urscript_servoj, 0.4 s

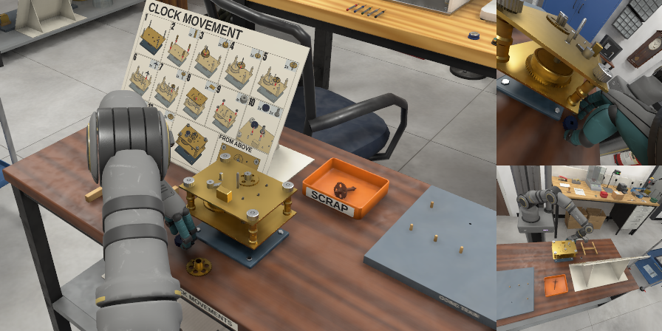R joints -47 54 8 68 -26 95 167, 381 286 17, 11 -7 -99, -24 -97 4, 30, tips 13 18 104, 20 60 106, 5 61 105. Torso joints 532. Base. Camera -143 -296 702, 63 52 -57, 63 -78 -1
servoj([-0.8201, 0.9341, 0.1476, 1.1933, -0.4488, 1.6527, 2.9103])
rq_move(160)
set_thumb([0.013, 0.018, 0.104])
set_index([0.020, 0.060, 0.106])
set_middle([0.005, 0.061, 0.105])
set_torso([0.532])
set_base([0.000, 0.000, 0.0000])

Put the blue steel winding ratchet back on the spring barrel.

servoj([-0.8209, 0.9433, 0.1458, 1.1941, -0.4499, 1.6418, 2.9138])
rq_move(175)
set_thumb([0.012, 0.022, 0.104])
set_index([0.020, 0.056, 0.106])
set_middle([0.005, 0.058, 0.105])
